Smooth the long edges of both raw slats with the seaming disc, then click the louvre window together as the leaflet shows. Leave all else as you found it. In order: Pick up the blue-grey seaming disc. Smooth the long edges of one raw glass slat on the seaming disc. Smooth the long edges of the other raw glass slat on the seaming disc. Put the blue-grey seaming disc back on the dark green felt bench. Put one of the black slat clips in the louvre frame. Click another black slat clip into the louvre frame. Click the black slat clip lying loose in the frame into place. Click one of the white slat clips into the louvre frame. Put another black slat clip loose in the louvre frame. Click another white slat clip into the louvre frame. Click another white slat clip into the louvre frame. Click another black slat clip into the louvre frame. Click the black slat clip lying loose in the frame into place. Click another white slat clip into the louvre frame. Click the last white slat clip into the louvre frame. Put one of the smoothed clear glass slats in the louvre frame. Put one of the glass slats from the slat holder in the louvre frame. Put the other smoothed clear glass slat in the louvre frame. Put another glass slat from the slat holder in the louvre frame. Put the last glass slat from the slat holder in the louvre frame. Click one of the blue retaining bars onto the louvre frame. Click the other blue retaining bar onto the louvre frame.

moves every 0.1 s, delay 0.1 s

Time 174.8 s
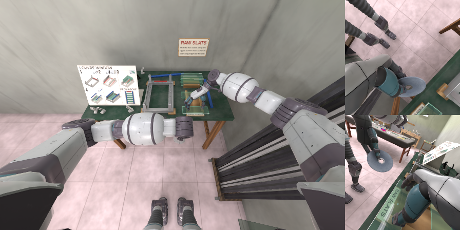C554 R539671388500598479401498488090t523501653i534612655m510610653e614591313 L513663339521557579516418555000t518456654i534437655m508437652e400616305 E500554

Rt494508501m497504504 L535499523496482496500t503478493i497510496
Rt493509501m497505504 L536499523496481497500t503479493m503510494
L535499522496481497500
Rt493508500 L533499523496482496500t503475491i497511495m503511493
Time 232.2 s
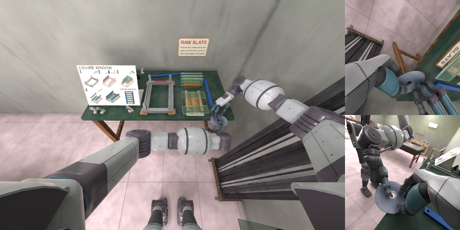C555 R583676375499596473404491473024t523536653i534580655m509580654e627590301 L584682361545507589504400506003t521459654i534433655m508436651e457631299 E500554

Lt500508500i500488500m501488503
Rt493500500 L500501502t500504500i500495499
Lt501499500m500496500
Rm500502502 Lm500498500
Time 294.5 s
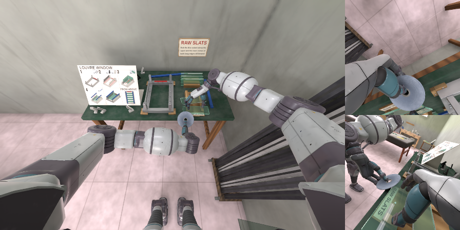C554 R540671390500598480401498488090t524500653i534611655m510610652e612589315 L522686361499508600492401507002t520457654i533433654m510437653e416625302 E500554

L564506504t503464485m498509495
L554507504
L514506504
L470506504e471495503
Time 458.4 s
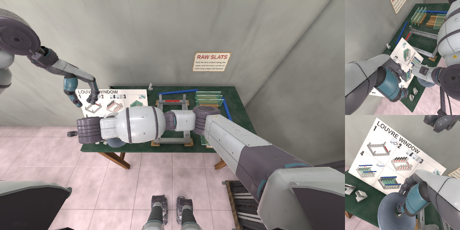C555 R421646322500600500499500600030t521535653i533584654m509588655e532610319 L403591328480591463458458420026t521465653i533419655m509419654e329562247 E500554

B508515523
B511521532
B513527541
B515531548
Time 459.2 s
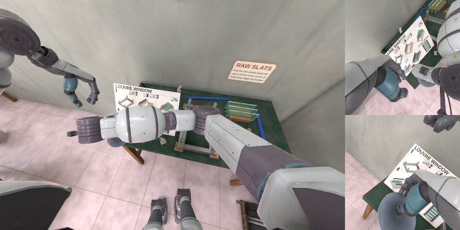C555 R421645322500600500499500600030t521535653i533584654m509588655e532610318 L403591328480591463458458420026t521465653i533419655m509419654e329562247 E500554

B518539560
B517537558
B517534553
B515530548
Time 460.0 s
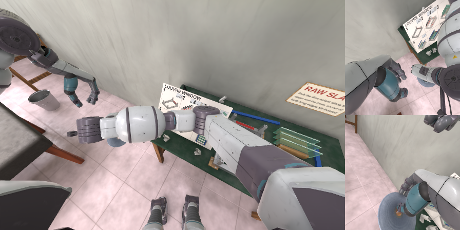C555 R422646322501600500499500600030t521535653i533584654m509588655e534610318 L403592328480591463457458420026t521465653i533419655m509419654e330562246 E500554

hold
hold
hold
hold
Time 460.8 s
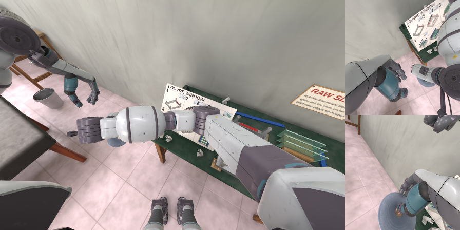C555 R422646322500600500499500600030t521535653i533584654m509588655e533610318 L403591328480591463458458420026t521465653i533419655m509419654e330562247 E500554

hold
R513485511500498500500e515477518
R526471522500496500500e531465526
R535462530500496500500e540465524
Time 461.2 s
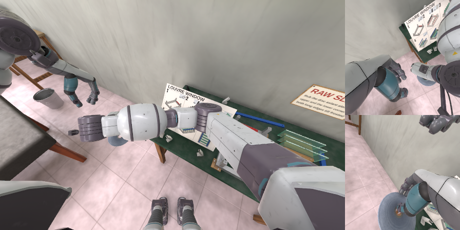C555 R426640327500600501496499600030t521535653i533584654m509588655e539602324 L403591328480591463457458420026t521465653i533419655m509419654e330562247 E500554

R536464528499496500500e540476516
R535464527499496500500e540478513
R534463527500495500500e541466516
R534463528500495500500e542456518
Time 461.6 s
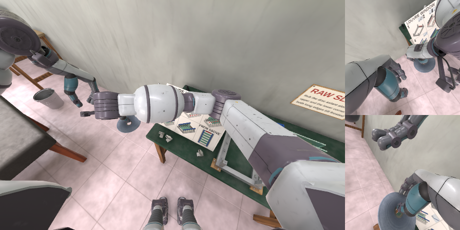C555 R440626338500600500490500600030t521535653i533584654m509588655e554592331 L403591329480591463458458420026t521465653i533419655m509419654e329562247 E500554

R534463528500495500500e542459513
R535465528499496500500e540470506
R535466528499496500500e540475501
R537470530499496500500
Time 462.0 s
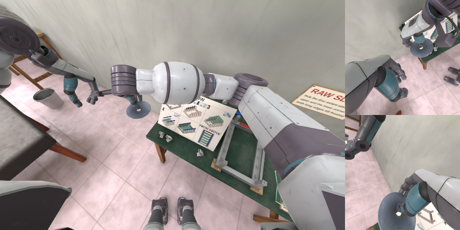C555 R452613348500600500484500599030t521535653i533584654m509588655e567580334 L403591328480591463458458420026t521465653i533419655m509419654e329562247 E500554

R539475532500495500500
R542484534500495500500
R543491535500496500500
R544495536500496500500
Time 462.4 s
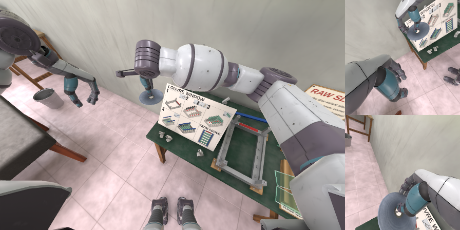C555 R468604361500600500478500597030t521535653i533584654m509588655e585573332 L403592329480591463458458420026t521465653i533419655m509419654e329562247 E500554

R544498536500495500500
R544499536500495500500
R544500535500496500500
R545500536500496500500
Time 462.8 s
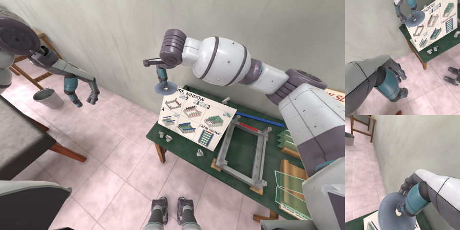C555 R486603376500600499471501596030t521535653i533584654m509588655e602571326 L403591328480591463458458420026t521465653i533419655m509419654e329562247 E500554

R544501535500496500500
R544500536500495501500
R544499535500495501500
R545498535500496500500
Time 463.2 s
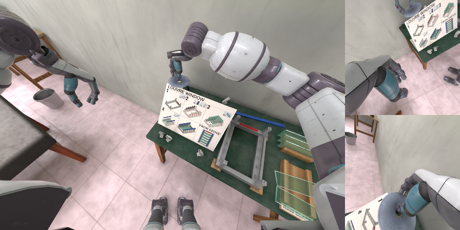C555 R506603393500600499464501593030t521535653i533584654m509588655e617569318 L403591328480591463458458420026t521465653i533419655m509419654e329562247 E500554

R544497535501496500500
R543497536501496500500e516492490
R544497536500496500500e513491492
R544495535500496500500e510492494
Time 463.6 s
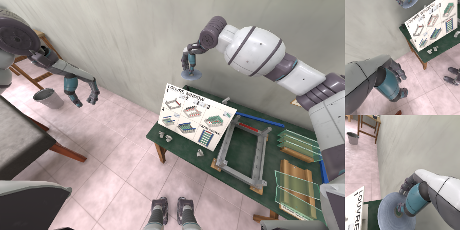C555 R521603406500600499459501591030t521535653i533584654m509588655e622568314 L403591328480591463458458420026t521465653i533419655m509419654e329562247 E500554

R544495535500495500500e508494495
R543496535501495500500e505495498
R543495536501496500500e502494500
R543495535500496500500
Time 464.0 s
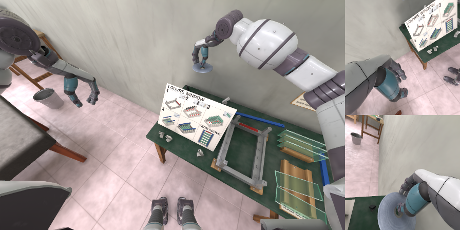C555 R541601422500600499452501588030t521535653i533584654m509588655e625564313 L403591328480591463458458420026t521465653i533419655m509419654e329562247 E500554

R540494533500496500500
R526497521
hold
hold
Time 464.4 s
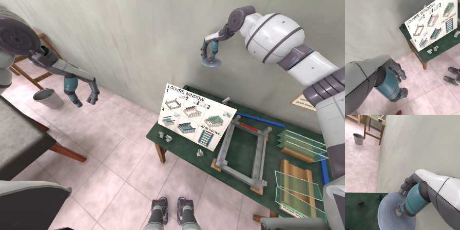C555 R552599431500600499449501586030t521535653i533584654m509588655e624563314 L403591328480591463458458420026t521465653i533419655m509419654e329562247 E500554

hold
hold
hold
R500501500
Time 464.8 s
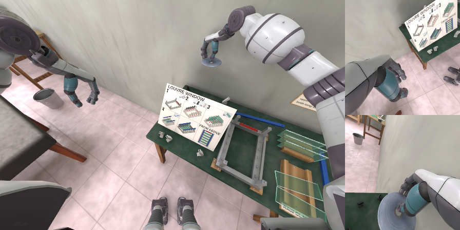C555 R552599431500600500449500586030t521535653i533584654m509588655e624563314 L403591328480591463458458420026t521465653i533419655m509419654e329562247 E500554

hold
hold
hold
R500519500
R500539500
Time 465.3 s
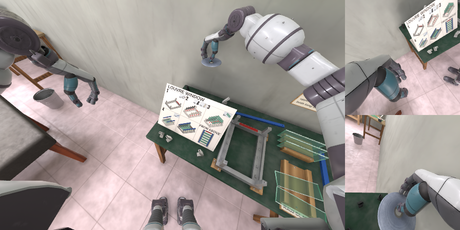C555 R552599431500600500449500586030t521535653i533584654m509588655e624564314 L403591328480591463458458420026t521465653i533419655m509419654e329562247 E500554

R500553499e500521495
R500549501e500518495
R500547501e498518495
R500548499e496520495
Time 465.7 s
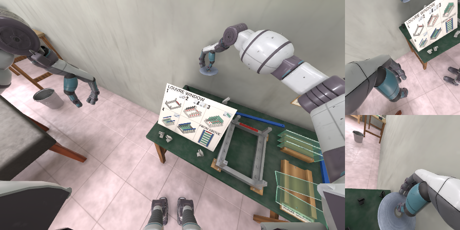C555 R552619431500600499449501586030t521535653i533584654m509588655e623572312 L403591328480591463458458420026t521465653i533419655m509419654e329562246 E500554

R500548499e495520495
R500549500e494520496
R499550500e493520497
R499549500e493520497
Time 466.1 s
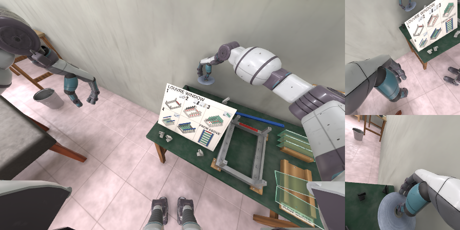C555 R552637432500600499449501586030t521535653i533584654m509588655e621578311 L403591329480591463458458420026t521465653i533419655m509419654e329562247 E500554

R500547500e492520497
R500548500e490520498
R499549499e488520498
R500546500e488518498
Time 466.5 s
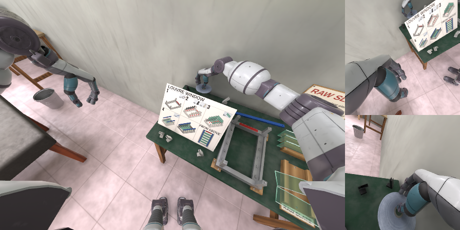C555 R552656431500600499449501586030t521535653i533584654m509588655e618586310 L403591328480591463458458420026t521465653i533419655m509419654e329562247 E500554

R500529500
hold
hold
hold
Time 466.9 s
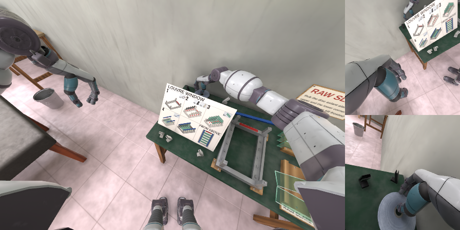C555 R552669431500600499449501586030t521535653i533584654m509588655e614591310 L403591328480591463458458420026t521465653i533419655m509419654e329562247 E500554

R501509496
R501517494501499500500
R501519495
R500514497
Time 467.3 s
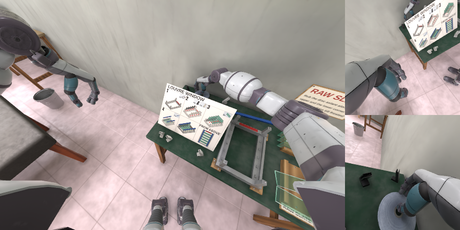C555 R552674430500600500448500586030t521535653i533584654m509588655e614594309 L403592328480591463458458420026t521465653i533419655m509419654e329562247 E500554

R500510500
R500511499
R500508499t502516495i500495499m500491497
Rt501503499i500501500m500497499
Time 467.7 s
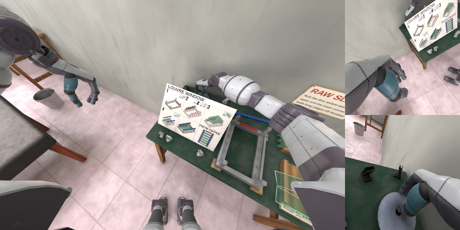C555 R552678429500600500448500586030t521535653i533584654m509588655e613596308 L403591328480591463458458420026t521465653i533419655m509419654e329562247 E500554

Rt500493500i500505500m500501499
Rt500491500
Rt500490501i501505501m500501500
Ri501503501
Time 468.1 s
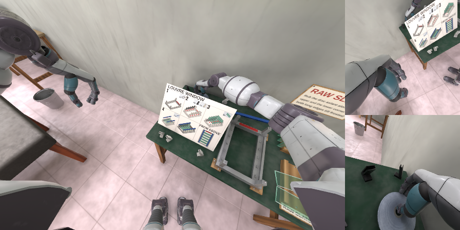C555 R552678429500600500448500586039t521529653i533588654m509589654e613596308 L403591329480591463458458420026t521465653i533419655m509419654e329562247 E500554

Rt500499500i500501500
Ri500499500
Rt501501500
hold
Rt500501500
R500497500t500501500
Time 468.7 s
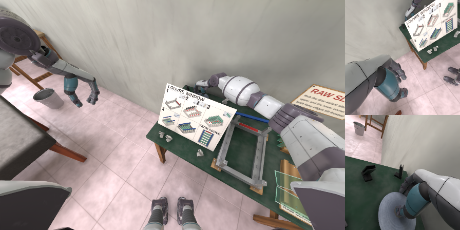C555 R552678429500600500448500586042t521526653i534589655m509589655e613596308 L403591328480591463458458420026t521465653i533419655m509419654e329562247 E500554

R500494500
R500488500
R500483500t500499500i500502500m500502500
R500469500t500496500i500504500m500505500
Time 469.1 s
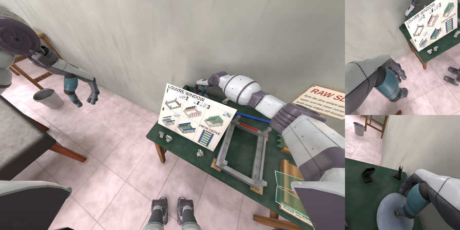C555 R552675429500600500448500586042t521527653i534589655m509589655e614595308 L403591328480591463458458420026t521465653i533419655m509419654e329562247 E500554

R500456500i500504500m500504500e513479502
R500447501e515475502
R500447500
R500450499
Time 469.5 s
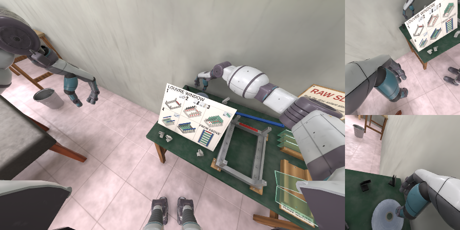C555 R552657430500600501448499586049t521523653i534593655m509593655e619588309 L403591329480591463458458420026t521465653i533419655m509419654e329562247 E500554

R500448500
R500447501
R499448500e507477504
R500448500e506476505
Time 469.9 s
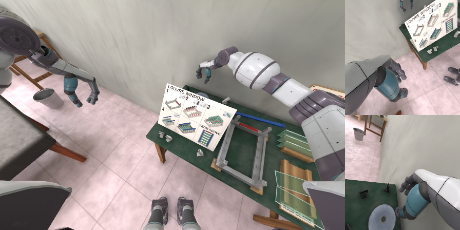C555 R552636429500600501449499586050t521523653i534593655m509593655e623580309 L403591328480591463458458420026t521465653i533419655m509419654e329562247 E500554

R501447500e505476505
R500448500e503478505
R500448500
R500448500
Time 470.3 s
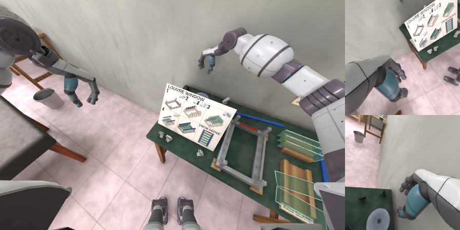C555 R552615429500600501448499586050t521523653i534593655m509593655e625571311 L403591329480591463458458420026t521465653i533419655m509419654e329562247 E500554

R500451500
R499468500
R500488500
hold
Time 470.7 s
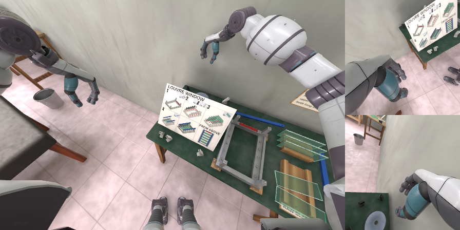C555 R552599429500600500448500586050t521523653i534593655m509593655e626564313 L403592329480591463458458420026t521465653i533419655m509419654e330562247 E500554

hold
hold
hold
Lt500502501i500498501
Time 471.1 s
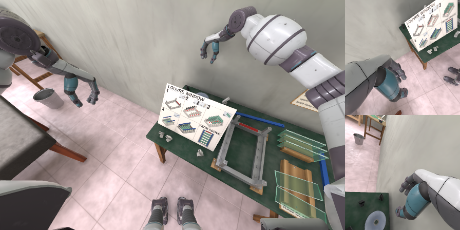C555 R552599429500600500448500586050t521523653i534593655m509593655e626563313 L403591329480591463458458420026t521465653i533419655m509419654e329562247 E500554

Lt500512503i499486503m499509493
Lt500527503i497471503m498523472
Lt501536500i494461498m498525454
Lt501535497i491468495m501514457
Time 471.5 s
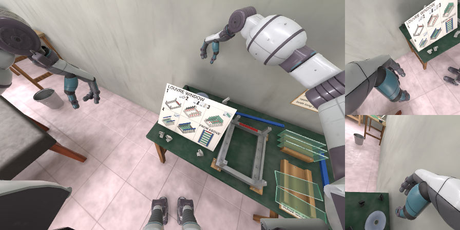C555 R552599429500600500448500586050t521523653i534593655m509593655e626563313 L403591329480591463458458420047t521484656i532396659m506438634e329562247 E500554

Lt501523496m501504472
Lt500511497i494493497m501502487
Li497498499m501501493
Lm500499496
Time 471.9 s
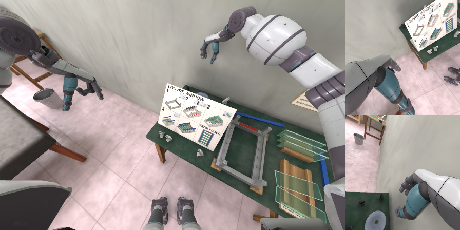C555 R552599429500600500448500586050t521523653i534593655m509593655e626564313 L403591329480591463458458420084t522513652i522371653m509447596e329562247 E500554

hold
Rt500498500i499502500m500499499 Lm500499499
Rt500491501i497511502m499488494
Rt500478502i495524502m498473476
Rt501472500i493526500m499465454
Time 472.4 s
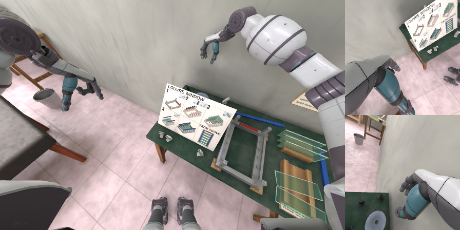C555 R552599429500600500448500586053t521520654i533597656m509589653e626563313 L403591329480591463458458420085t522514652i522370653m509446593e329562247 E500554

Rt501474497i491521497m501476449
Rt500484497i493513496m501490470
Rm501499487
Rm500500495
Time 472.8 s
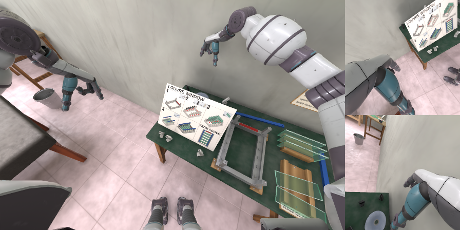C555 R552599429500600500448500586083t521487652i522627654m508554597e626564313 L403591329480591463458458420085t522514652i522370653m509446593e329562247 E500554

hold
R498507495500496500500t500505501i500496501
R496519486500489500500t500508501i499492502
R495530479500483500500t500511501i499490501e508512490
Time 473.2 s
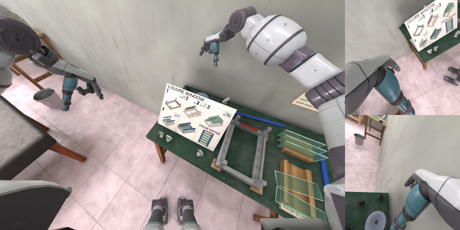C555 R552601428500600500445500584081t521490653i522627654m508554593e626565312 L403591329480591463458458420085t522514652i522370653m509446593e330562247 E500554

R496533478500481500500t500510501i500490501
R496531479500481500500t500510500i500490500
R495532478499481501500t500511500i500490500
R494531478499481501500t500511500i500490500
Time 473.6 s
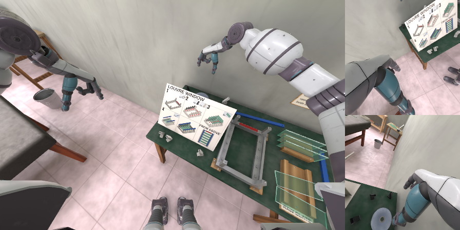C555 R550614419501600501425500566060t521503653i521613655m508554593e629571307 L403591329480591463458458420085t522514652i522370653m509446593e329562247 E500554

R495532479499480500500t500511500i500490500
R495532479499480500500t500511500i500490500
R495532478499481500500t500509500i500489500
R494531478499481500500t500509500i500489500e499512496
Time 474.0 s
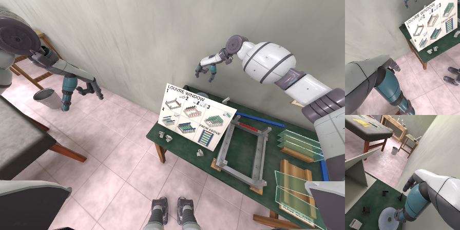C555 R548627410500600500410500543040t521517653i521600655m508554593e629578305 L403591329480591463458458420085t522514652i522370653m509446593e329562247 E500554

R494531478499481500500t500508500i500495500e497511498
R495531479499481500500t500502500i500495500
R495531479499481500500t500503500i500497500
R495532479499481500500t500501500i500496500
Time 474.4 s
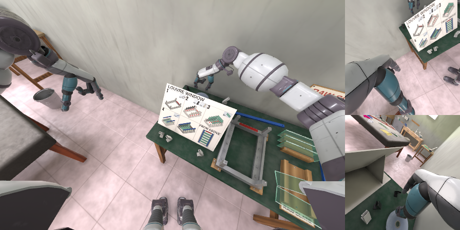C555 R546639401500600500402500518029t521524653i522592655m508554593e627583304 L403591329480591463458458420085t522514652i522370653m509446593e329562247 E500554

R494532479500481500500t501508499i501491499m500500497
R495534480500481500500t500501500i500499500m501500500
R496538483499482500500m500500501e489513503
R497534488499487500500
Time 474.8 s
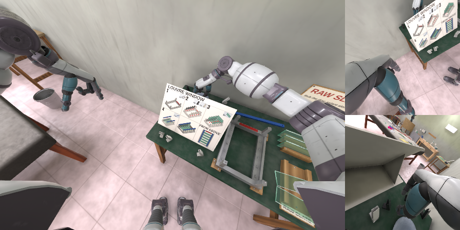C555 R544653392500600501400500490022t521528653i522587655m509554592e624589304 L403591329480591463458458420085t522514652i522370653m509446593e329562247 E500554

R498518495t500499500
Ri500501500
hold
R500500499
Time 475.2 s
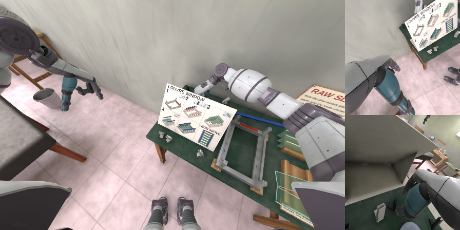C555 R543659390500600500402500482025t521526653i522589655m508554593e623590304 L403591328480591463458458420085t522514652i522370653m509446593e329562247 E500554

hold
hold
hold
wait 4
R501512499
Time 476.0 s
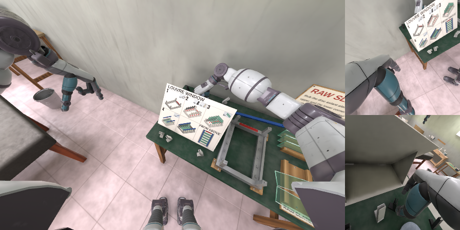C555 R543659390500600500402500482026t521526653i522590655m508554593e622590304 L403591328480591463458458420085t522514652i522370653m509446593e329562247 E500554

R502523498500502500500
R501530497
R501525499
R500515500
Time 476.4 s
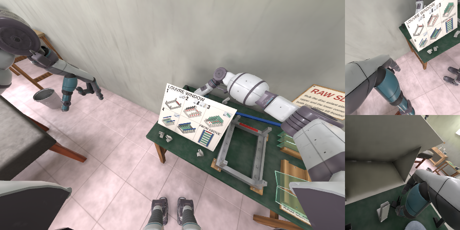C555 R544667389500600500401500484026t521526653i522590655m508554593e622594303 L403591328480591463458458420085t522514652i522370653m509446593e329562247 E500554

hold
hold
R500500500
Rt500502500i500498500
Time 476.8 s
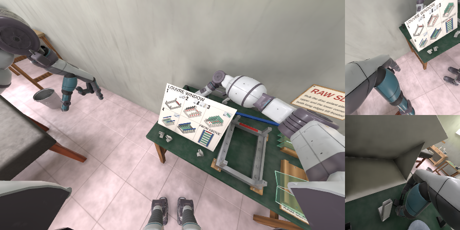C555 R544671389500600500401500484026t521526653i522590655m508554593e620596302 L403591328480591463458458420085t522514652i522370653m509446593e329562247 E500554

Rt500505500i500494500
Rt500505500
Rt500505500i501494500
Rt500504500i501494500
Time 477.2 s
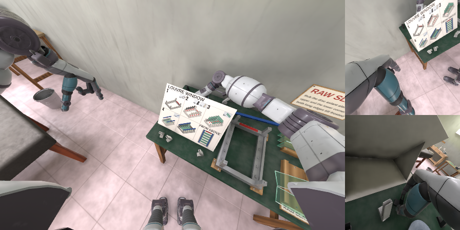C555 R544671389500600500401500484018t521531653i523585655m508554593e620596302 L403591328480591463458458420085t522514652i522370653m509446593e329562247 E500554

Rt500504500i501494500
Rt500504500i500494500
Rt500504500i500494500
Rt500505500i501494500
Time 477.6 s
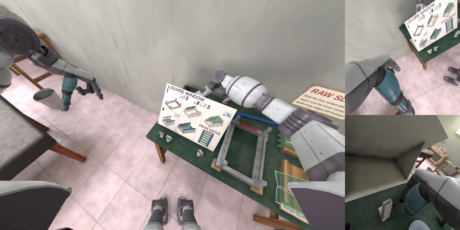C555 R544671389500600500401500484010t521535653i523577655m508554593e620596302 L403591328480591463458458420085t522514652i522370653m509446593e329562247 E500554

Rt500501500i500498500
Rt500508498i501492497m500500499
Rt501515495i502484494m500499496
Rt502521493i504479492
